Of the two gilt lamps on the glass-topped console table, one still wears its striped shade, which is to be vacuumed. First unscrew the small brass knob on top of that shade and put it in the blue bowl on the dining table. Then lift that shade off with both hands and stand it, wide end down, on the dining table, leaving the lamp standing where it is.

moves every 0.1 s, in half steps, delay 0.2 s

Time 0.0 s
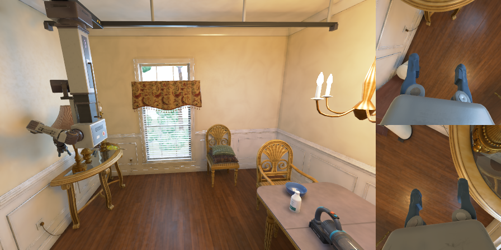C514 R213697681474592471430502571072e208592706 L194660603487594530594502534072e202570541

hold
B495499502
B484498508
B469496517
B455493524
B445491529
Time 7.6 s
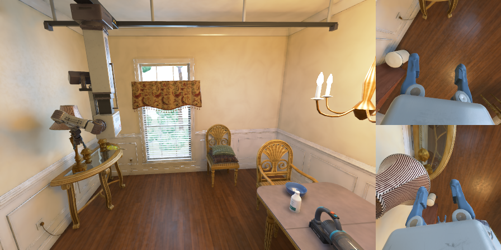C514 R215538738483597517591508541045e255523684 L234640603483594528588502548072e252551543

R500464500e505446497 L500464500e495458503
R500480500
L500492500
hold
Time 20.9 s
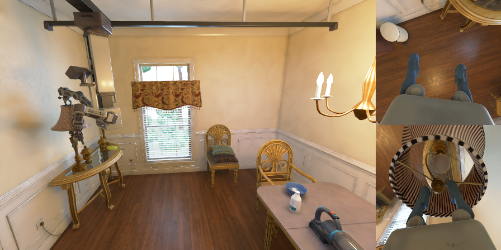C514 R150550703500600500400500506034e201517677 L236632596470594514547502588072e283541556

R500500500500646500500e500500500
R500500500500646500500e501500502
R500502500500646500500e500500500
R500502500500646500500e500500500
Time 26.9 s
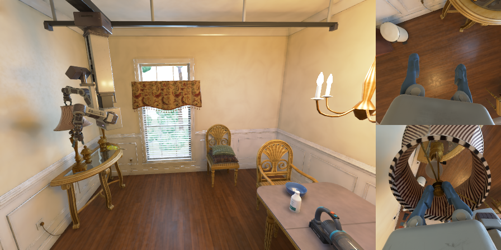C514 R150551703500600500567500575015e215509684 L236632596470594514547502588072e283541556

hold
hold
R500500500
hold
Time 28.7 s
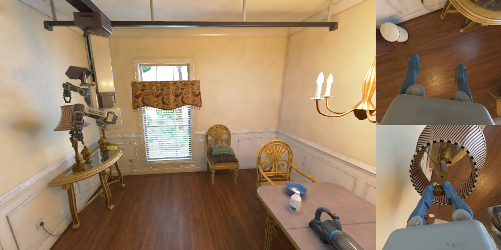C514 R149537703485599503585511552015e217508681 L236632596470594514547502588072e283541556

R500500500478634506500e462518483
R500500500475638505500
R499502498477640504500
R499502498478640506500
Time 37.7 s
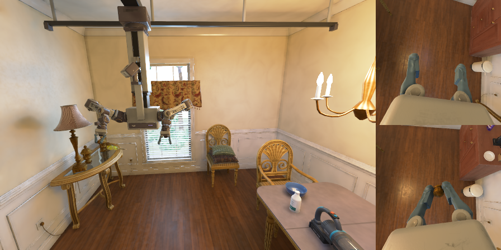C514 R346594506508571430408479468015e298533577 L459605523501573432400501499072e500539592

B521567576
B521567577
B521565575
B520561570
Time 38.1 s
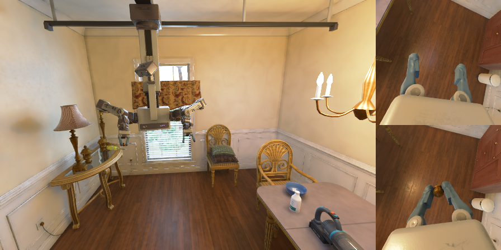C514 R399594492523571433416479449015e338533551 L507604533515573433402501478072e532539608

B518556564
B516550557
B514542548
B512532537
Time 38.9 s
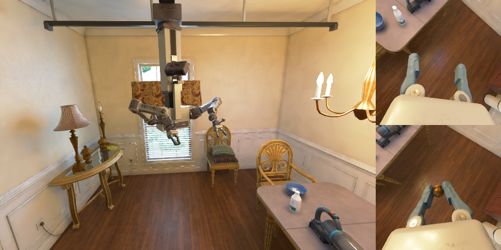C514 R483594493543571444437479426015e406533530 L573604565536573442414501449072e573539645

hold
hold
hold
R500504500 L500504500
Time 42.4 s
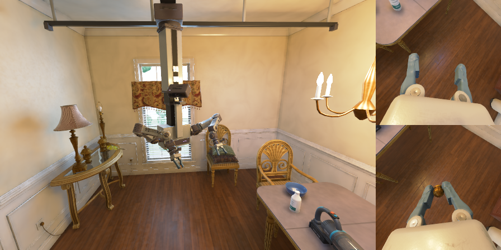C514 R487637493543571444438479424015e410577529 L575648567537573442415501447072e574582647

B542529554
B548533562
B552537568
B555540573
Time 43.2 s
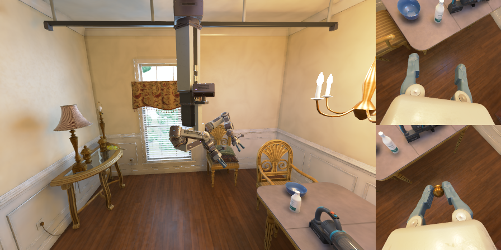C514 R569637495559571461466479409015e484577504 L629648593553573457437501423072e602582669

B549535564
B543531557
B537526549
B529520539
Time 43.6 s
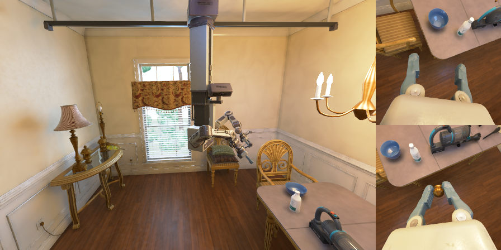C514 R619637510566571474485479403015e534577502 L657647618561573469454501411072e616582687

B521514528
B512508515
B506502507
B508499509
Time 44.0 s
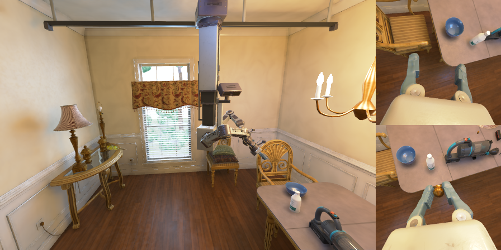C514 R646637524568571482496479402015e562577505 L671647636564573476464501407072e621582699

B518497520
B531497533
B542497545
B551497555
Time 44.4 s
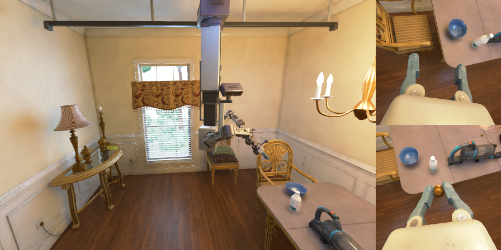C514 R652637526569571485500479402015e570577504 L673648639565573479468501405072e622582700

B558496563
B564496569
B568496573
L501500502 B570497576
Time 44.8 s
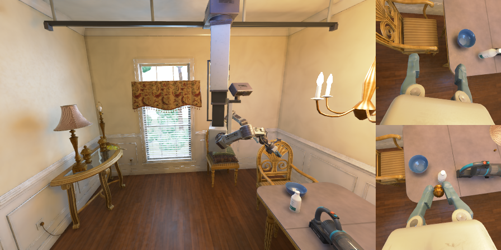C514 R683637535570571495514479403015e604577501 L686648649567573489482501402072e627582702

B570497576
B569497575
B565496571
B560496565
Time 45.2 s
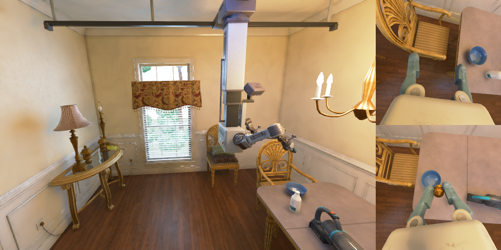C514 R723637555570571510535479409015e654577506 L702648668568573503504501400072e633582707

B553497557
B544497549
B534497538
B524498527
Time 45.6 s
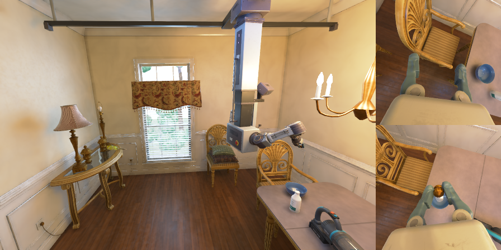C514 R755637580567571523552479417015e696577518 L713648687566573516523501403072e637582712

B513499514
hold
hold
hold
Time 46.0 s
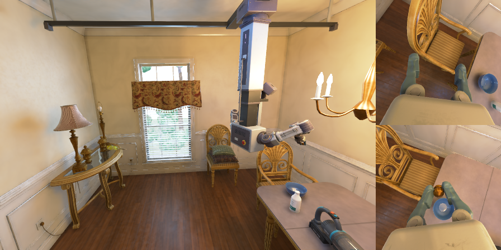C514 R767637593564571529559479422015e713577527 L716647696565573522531501405072e638582715

hold
hold
R486520485499502503500
R471542471497502507500
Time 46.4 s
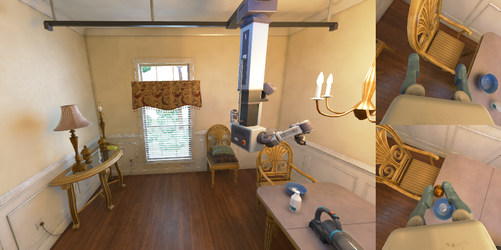C514 R766637593564571529558479422015e713577526 L716648696565573522531501405072e638582714

R455570452496504512500
R443588441495506515500
R437602433494506517500
R433610431491508517500
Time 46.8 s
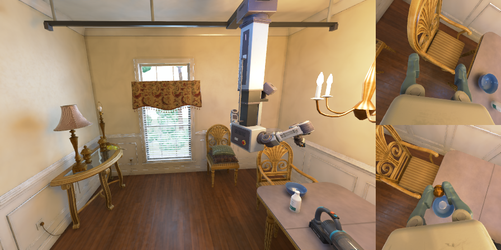C514 R763642589563573528558479421015e713578524 L716648696565573522531501405072e638582714

R438618435491506517500
R444624442493506516500
R455634452495506515500
R464640459495506515500
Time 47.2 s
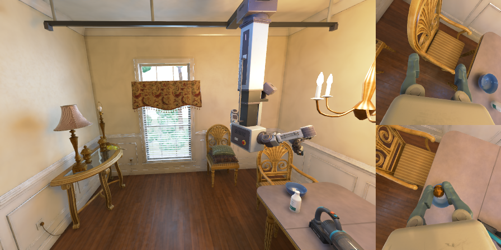C514 R753659579557579523557482420015e713585518 L716648696565573522531501405072e638582714

R474644469496506512500
R484644477496504509500
R492646484497504507500e529588522
R499648491497502507500
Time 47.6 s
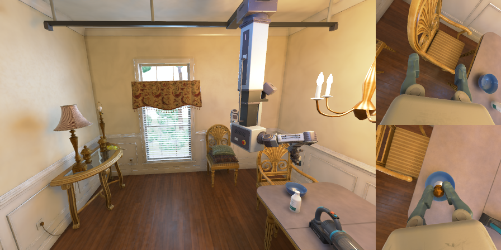C514 R747681572551584518556484419015e717596516 L716648696565573522531501405072e638582714

R504648495499502505500
R506648499499502505500
R510646501
R511646503499500505500
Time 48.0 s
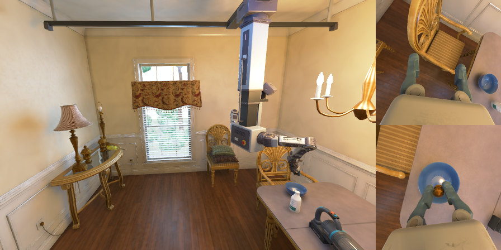C514 R747705570548586515555484418015e722610522 L716648696565573522531501405072e638582714

R512644504
R513640506500500504500
R516622507
R516600507
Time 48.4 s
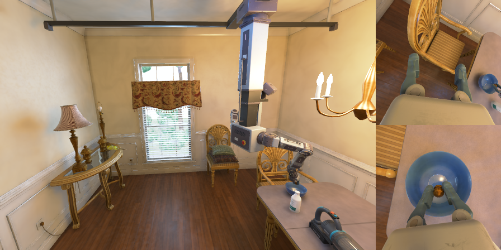C514 R748728570546588514554485417015e725626532 L716648696565573522531501405072e638582714

R516570507500500500500
R510548505
R508526505
hold
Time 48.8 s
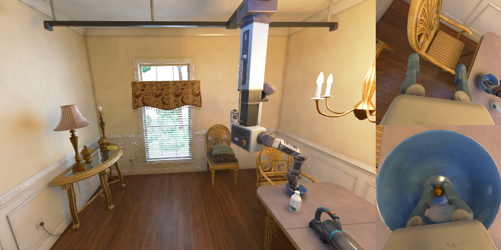C514 R750746570545588514554486417015e722640540 L716648696565573522531501405072e638582714

hold
hold
hold
R500500500500500500517
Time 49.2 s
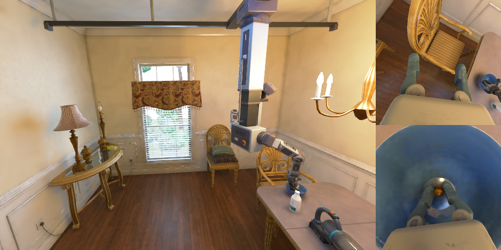C514 R751749571545588514554485417015e720643542 L716648696565573522531501405072e638582714

hold
hold
hold
hold
hold
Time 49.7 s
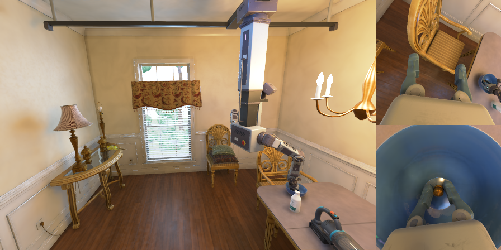C514 R751749571545588514554485417025e720643542 L716648696565573522531501405072e638582714

R500496500
R496474500
R490446499
R485412495
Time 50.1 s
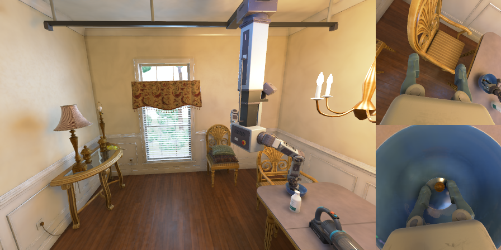C514 R751749571545588514554485417032e720643542 L716648696565573522531501405072e638582714

R480390493
R478372494502502499500
R475364497
R475360497505504497500
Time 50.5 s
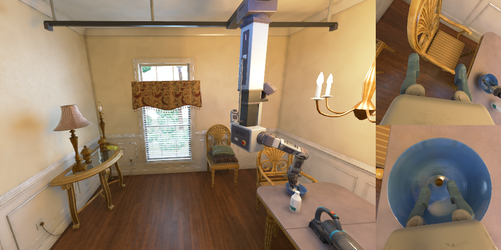C514 R749738570545588514554485417032e724634536 L716648696565573522531501405072e638582714

R475358497507506496500
R475356497509508492500
R477354497511510491500
R483354499513510490500
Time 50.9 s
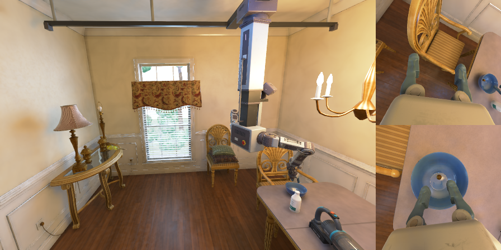C514 R745716570546587515552486416032e723618525 L716648696565573522531501405072e638582714

R491354501514512489500
R505356504516512488500
R520356509515512486500
R536358513513514487500
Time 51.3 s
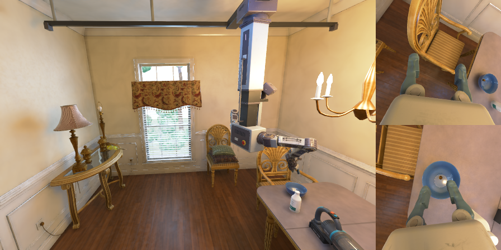C514 R742693569552584518547490412032e716606513 L716648696565573522531501405072e638582714

R547362516513514487500
R558366519513514490500
R561372520513512490500
R558386519511512491500
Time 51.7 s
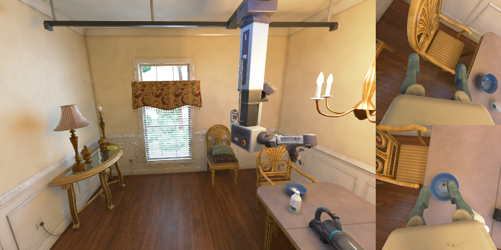C514 R746670571558578521541494409032e711596509 L716648696565573522531501405072e638582714

R547406516509510492500
R531438509506506494500
hold
hold
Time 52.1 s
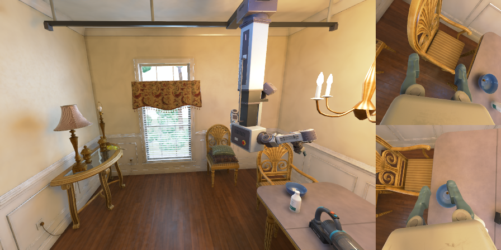C514 R755652574564574522535499406032e709588510 L716648696565573522531501405072e638582714

hold
R501500502
hold
hold
B498500497
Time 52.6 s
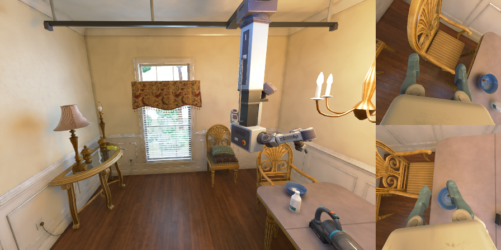C514 R757647575565573523534499406032e708586511 L716648696565573522531501405072e638582714

B493501489
B486502478
B478502466
B471503454
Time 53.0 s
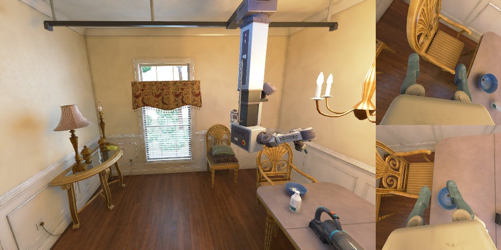C514 R756647573565573522532499405032e706586510 L716648695565573521530501405072e638582714

B464504444
B459506436
B455507429
B452507423
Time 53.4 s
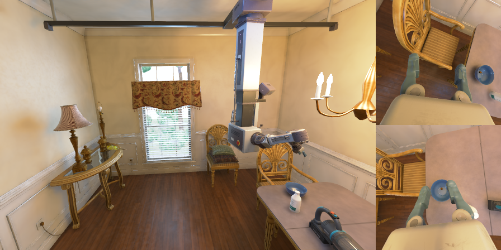C514 R741647556567573514521499402032e683586500 L716648682567573513518501402072e641582711

B450507420
B449508419
B449508419
B451508421
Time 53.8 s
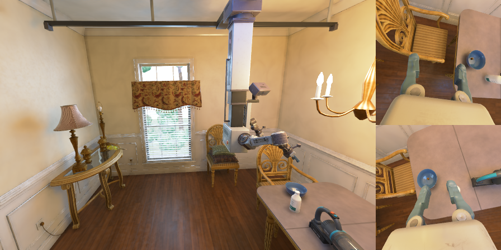C514 R709647532569573499499499400032e641586489 L712648660568573498496501400072e645582704

B453507425
B457507431
B461506438
B467504447
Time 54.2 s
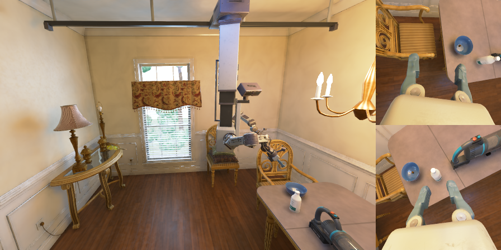C514 R671647515567573483476499403032e595586488 L703648639566573483474501403072e648582697

B474503457
B481502469
B488501481
B494500491
